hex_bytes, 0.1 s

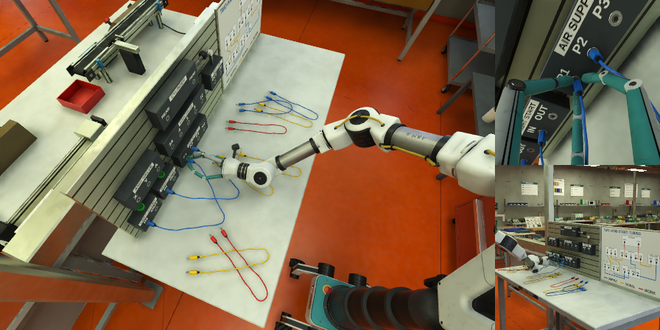R -204 819 480, -94 17 30, 16 99 -5, 17, tips 0 -14 199, 15 6 200, -13 8 200. Base. Camera 899, 2 87 49, 100 -2 0

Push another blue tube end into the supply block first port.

800800800800800800E6D800800800800800800800800800800800800
